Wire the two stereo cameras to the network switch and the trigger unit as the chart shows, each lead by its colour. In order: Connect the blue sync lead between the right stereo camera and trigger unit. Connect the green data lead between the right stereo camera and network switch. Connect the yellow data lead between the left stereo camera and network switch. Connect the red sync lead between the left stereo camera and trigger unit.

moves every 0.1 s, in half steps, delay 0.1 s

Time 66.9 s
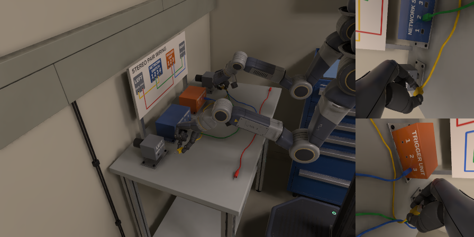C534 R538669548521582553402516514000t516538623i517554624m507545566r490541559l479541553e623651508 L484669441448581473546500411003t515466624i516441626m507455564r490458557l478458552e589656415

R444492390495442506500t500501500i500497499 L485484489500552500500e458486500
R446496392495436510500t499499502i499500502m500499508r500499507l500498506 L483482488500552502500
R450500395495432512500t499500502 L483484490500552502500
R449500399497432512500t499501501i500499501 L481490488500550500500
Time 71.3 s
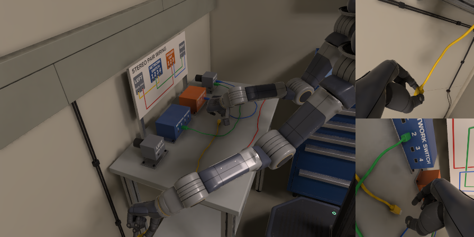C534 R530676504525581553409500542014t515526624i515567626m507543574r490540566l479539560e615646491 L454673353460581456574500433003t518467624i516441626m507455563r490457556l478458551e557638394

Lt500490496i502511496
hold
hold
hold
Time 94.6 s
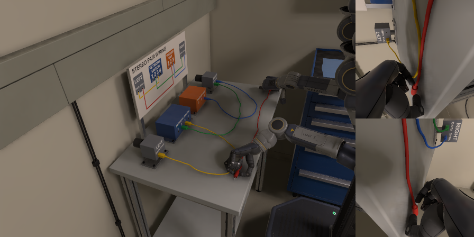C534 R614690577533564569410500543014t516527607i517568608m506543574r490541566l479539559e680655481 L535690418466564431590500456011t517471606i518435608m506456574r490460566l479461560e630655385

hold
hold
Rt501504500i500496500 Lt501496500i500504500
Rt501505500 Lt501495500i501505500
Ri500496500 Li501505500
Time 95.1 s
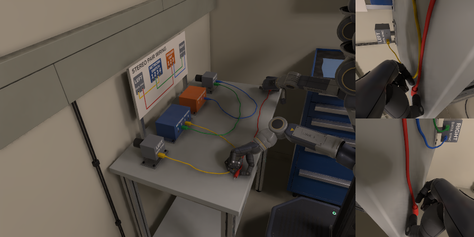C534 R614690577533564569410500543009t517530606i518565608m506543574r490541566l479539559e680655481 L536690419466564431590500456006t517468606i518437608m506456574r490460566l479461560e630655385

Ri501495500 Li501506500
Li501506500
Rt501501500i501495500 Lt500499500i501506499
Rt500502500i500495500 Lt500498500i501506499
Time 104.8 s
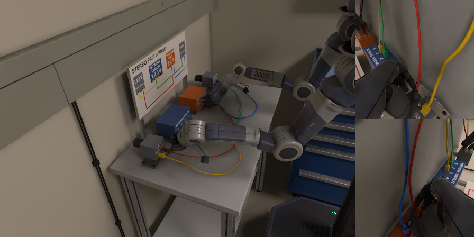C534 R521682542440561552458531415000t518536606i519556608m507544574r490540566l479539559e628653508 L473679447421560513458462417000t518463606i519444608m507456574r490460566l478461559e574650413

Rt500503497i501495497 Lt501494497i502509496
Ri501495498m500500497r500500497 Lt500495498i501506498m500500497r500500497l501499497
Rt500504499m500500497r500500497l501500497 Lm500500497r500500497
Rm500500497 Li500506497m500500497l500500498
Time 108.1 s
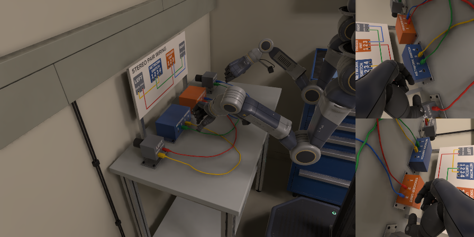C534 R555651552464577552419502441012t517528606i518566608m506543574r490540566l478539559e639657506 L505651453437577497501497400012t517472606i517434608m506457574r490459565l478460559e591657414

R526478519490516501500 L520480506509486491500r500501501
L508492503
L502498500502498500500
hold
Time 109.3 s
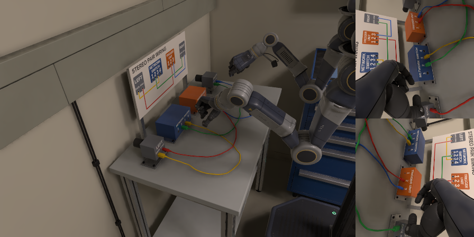C534 R557649554466579551416500445012t517528606i518566608m506543574r490540566l478539559e638657506 L507650454439579497506500400012t517472606i517434608m506457574r490460566l479461559e592657415

done
